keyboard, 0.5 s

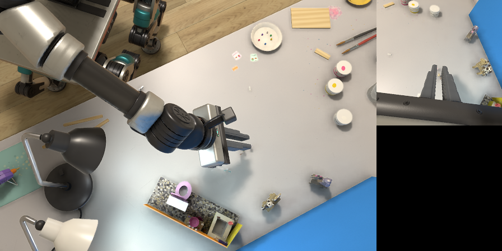R 141 815 141, 63 77 4, 13 -6 -99, 12. Camera 907, 0 98 22, 100 0 0

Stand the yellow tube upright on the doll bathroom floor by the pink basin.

> d8 f15 s2 q1
